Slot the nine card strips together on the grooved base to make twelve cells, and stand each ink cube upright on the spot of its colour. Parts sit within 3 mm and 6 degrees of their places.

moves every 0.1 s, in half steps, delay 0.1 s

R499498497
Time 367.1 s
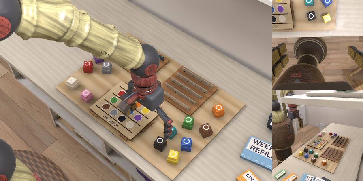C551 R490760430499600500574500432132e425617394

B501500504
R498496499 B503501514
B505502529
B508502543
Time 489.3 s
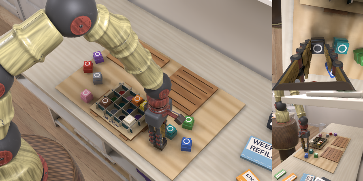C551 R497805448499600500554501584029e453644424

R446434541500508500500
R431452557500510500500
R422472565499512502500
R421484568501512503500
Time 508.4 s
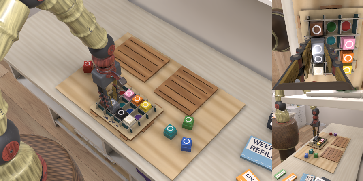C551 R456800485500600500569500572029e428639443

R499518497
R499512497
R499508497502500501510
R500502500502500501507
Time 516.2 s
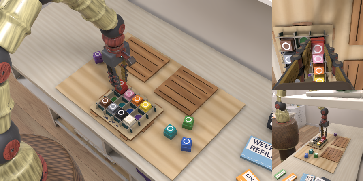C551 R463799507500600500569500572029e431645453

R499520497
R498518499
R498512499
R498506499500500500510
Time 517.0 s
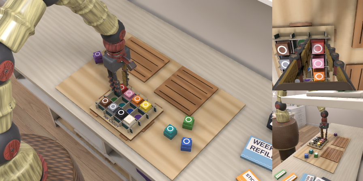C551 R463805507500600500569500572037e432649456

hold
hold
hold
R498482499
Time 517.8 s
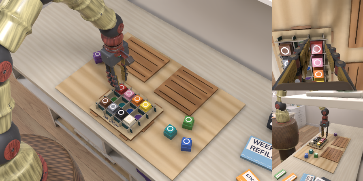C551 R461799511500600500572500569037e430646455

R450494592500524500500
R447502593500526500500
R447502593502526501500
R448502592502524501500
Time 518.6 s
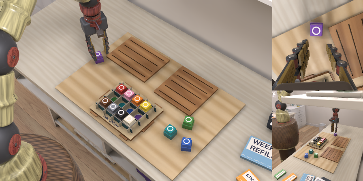C551 R440800550500600499592500540042e419658475

R485512528502508501500
R495508507
hold
R501496496
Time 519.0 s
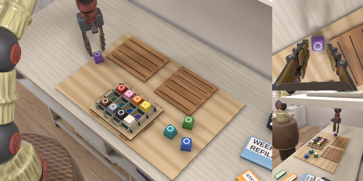C551 R437803556500600499594500535042e417663480

hold
hold
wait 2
R503498497
hold
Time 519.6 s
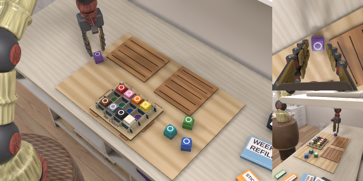C551 R437803556500600499594500535042e417663480

hold
hold
R501510496502502501500
R500522496
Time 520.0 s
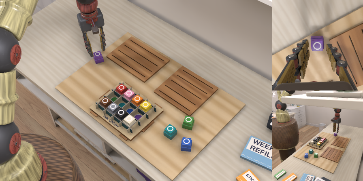C551 R437803556500600499594500535042e417663480

R500524496
R500514500500500500483
R501506498
hold
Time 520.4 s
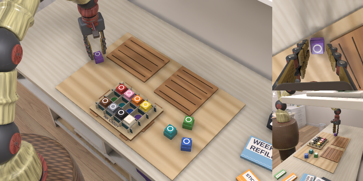C551 R437808556500600499594500534042e417666481

hold
R501496498
R501498498
hold
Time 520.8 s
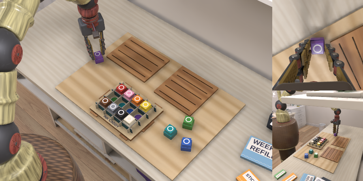C551 R437808556500600500594500534030e417666481

hold
hold
R501482496500500500494
R503464493500502500500
R513440477500508500500
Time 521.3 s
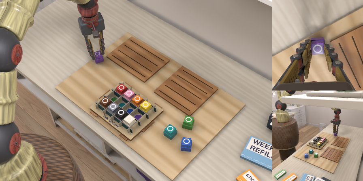C551 R437806556500600500594500534029e417666481

R524428454500518500500
R538438429500528500500
R547462409499536502500
R551484400499540502500
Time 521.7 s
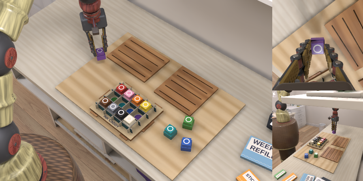C551 R443794545500600500598500519029e419654472

R554494403498540499500
R552498402498540499500
R553498400498540499500
R554496398498540499500
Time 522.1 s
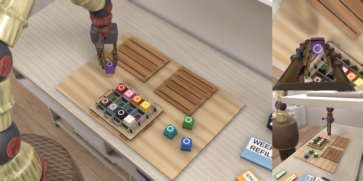C551 R454793524499600501599501490029e424646461

R552496398498540499500
R551496400498540499500
R550498401498540499500
R552498402498540499500
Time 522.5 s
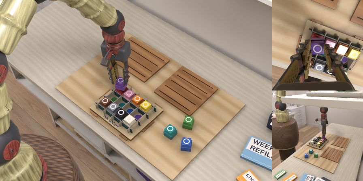C551 R465793503499600501592501461029e429641450

R551500400498540499500
R550502403498538499500
R544506412498536499500
R528514442498524499500
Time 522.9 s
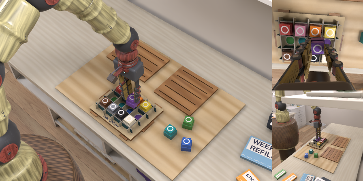C551 R476794483499600501577501437029e435638439

R512520475498510499500
R502516494
hold
R498498499
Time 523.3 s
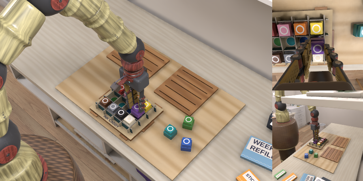C551 R479798478499600500572500431029e439640438

hold
hold
hold
hold
hold
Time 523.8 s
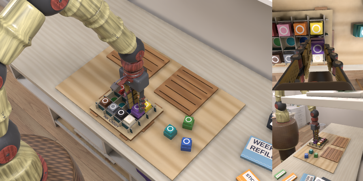C551 R479798478499600500572500431029e439640438

R496496499
R494496500
hold
hold
hold
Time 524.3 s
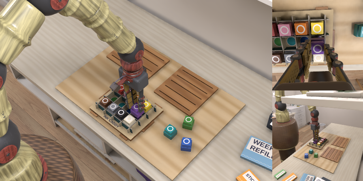C551 R478798478499600500572500431029e439640438

R499502497501502498500
R499510497
R497516497
R498516499
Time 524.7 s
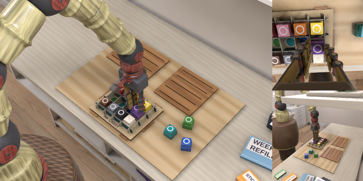C551 R478800478500600500572500430029e439641438

R498516499
R497516497
R497514497
R497508497500500500510
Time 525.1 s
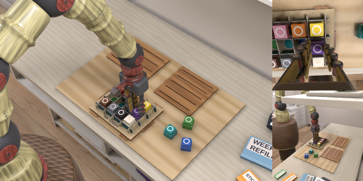C551 R478804478500600500572500430029e441643440

R498500499500500500507
R498498499
hold
hold
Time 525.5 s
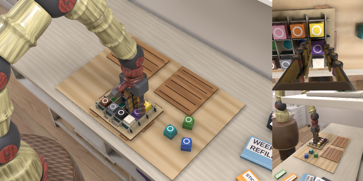C551 R478805478500600500572500430030e442644441

hold
hold
hold
R498482499
R501468496
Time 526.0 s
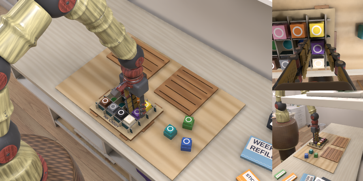C551 R478805478500600500572500430037e442644441

R520458482500492500500
R539462464500482500505
R562476449500474500500
R577494437498468499500
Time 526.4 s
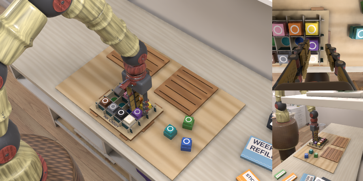C551 R482798474500600500576500435037e441640436

R583504433498466499500
R585504434498466499500
R583504433499466497500
R581506434499466497500
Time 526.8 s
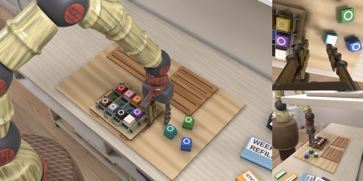C551 R500798461499600500589501455042e450642429

R578506435499468497500
R573506442499472497500
R550510459498480499500
R524514477498488499500
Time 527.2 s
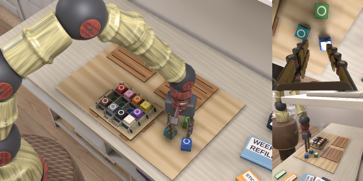C551 R517800448499600500597501476042e460646422

R505508491
hold
hold
R498498499
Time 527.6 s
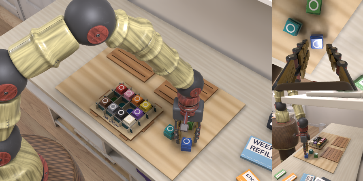C551 R520802445499600500598501481042e463648422

R498500499
R499510502
R498520506
R496522505
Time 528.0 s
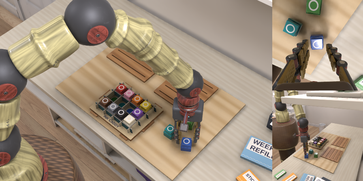C551 R520803446500600499598500481042e463649422

R497514501501500498482
R499506497
R497500497
hold
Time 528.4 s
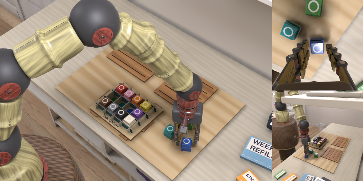C551 R520807446500600499598500481042e465652423

hold
hold
hold
hold
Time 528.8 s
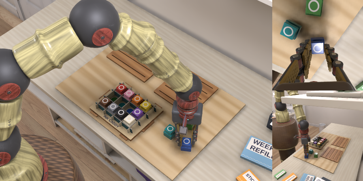C551 R520807446500600500598500481030e465652423

hold
R498482499
R495464502
R480438514500506500500
R458426527500512500500
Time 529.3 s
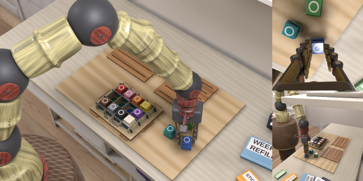C551 R520804447500600500598500481029e463650423

R435434546500520500500
R418456559501526503500
R411476567501528503500
R410488568501530503500
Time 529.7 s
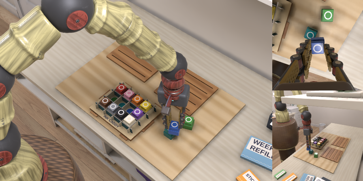C551 R508792456501600499595499468029e451640425

R410492568501530503500
R409492566501530503500
R409492566501530503500
R409494566502530501500
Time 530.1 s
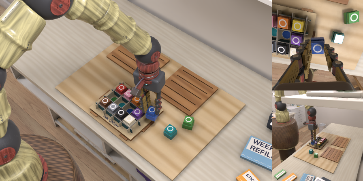C551 R489790470500600499586499448029e441636431

R416506562502528501500
R428518554501524503500
R458528531503514503500
R486530510
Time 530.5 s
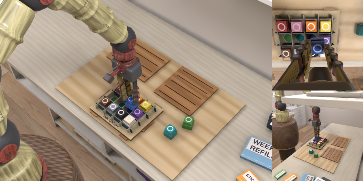C551 R472792483500600498574499432029e433636438

R499522497
hold
R498498499
hold
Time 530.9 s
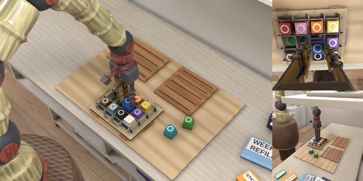C551 R471796485499600500572501431029e434639441

hold
hold
R500504500
R502512501498500499500
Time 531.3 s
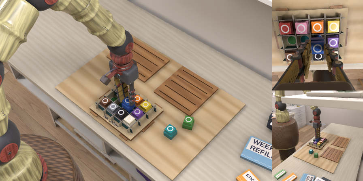C551 R470796485499600500572500431029e434639441

R500520500
R498522499501500498500
R499520497
R497518497
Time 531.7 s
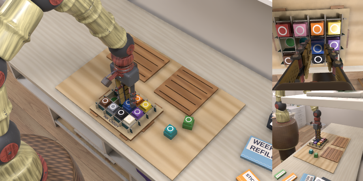C551 R471801485500600499572500431029e436642443

R497512497
R498508499500500500510
R500502500500500500504
hold
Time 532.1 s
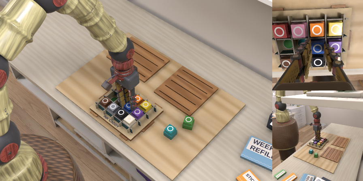C551 R471804485500600499572500431029e437644445

hold
hold
hold
hold
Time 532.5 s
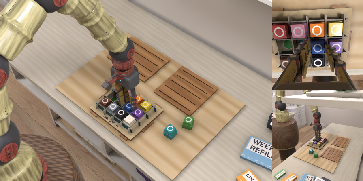C551 R471804485500600499572499431035e437644445

hold
R496490499
R499484497
R507480492
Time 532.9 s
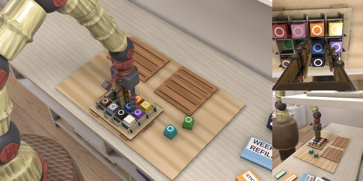C551 R471803485500600499572500431034e437644445

R517484483500500500508
R538488467
R560492454
R576494446
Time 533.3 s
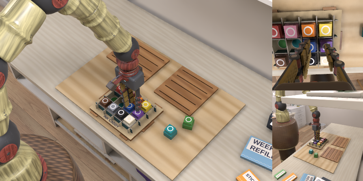C551 R477801480500600499572500431034e438642442

R580496441500498500500
R581496439
R581496439
R575496443
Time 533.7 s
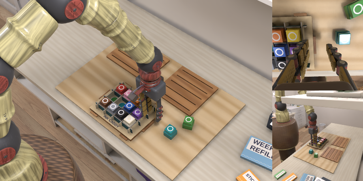C551 R494801468499600500573501432042e447643435

R569498449499498497500
R546506464
R522510481
R507506494
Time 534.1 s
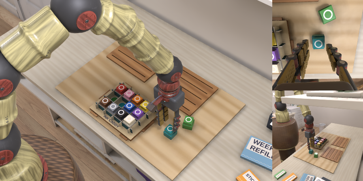C551 R506802459499600500574501432042e455646429

hold
hold
hold
R497508501
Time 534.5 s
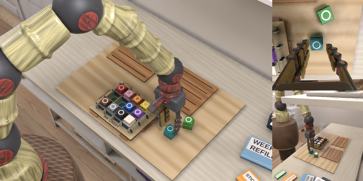C551 R507803459500600500574500432042e456647429

R497518503
R495520502502498501500
R497512501503498499482
R497506497
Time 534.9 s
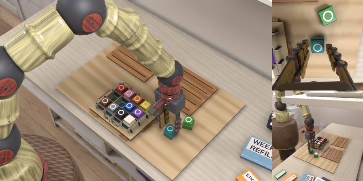C551 R507807460499600500574501433042e458649431

R497502497
hold
hold
hold
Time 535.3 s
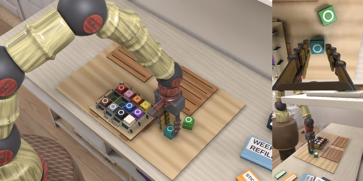C551 R507808460500600500574500433034e458650431

hold
hold
hold
R496484499
R494466500
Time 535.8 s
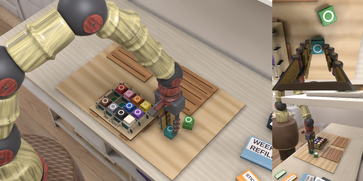C551 R507807460500600500574500433029e458650431

R484442509
R469428520
R447434538497502501500
R430452550
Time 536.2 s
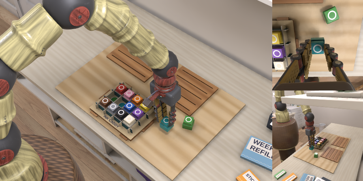C551 R502796463500600500574500433029e452643429

R420472559499502502500
R417484561
R415490560
R415490560502502501500
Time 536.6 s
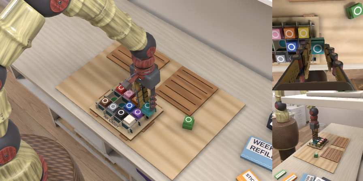C551 R486791475500600499573499432029e441637433

R413492559
R416496558501502503500
R425510551
R441522542
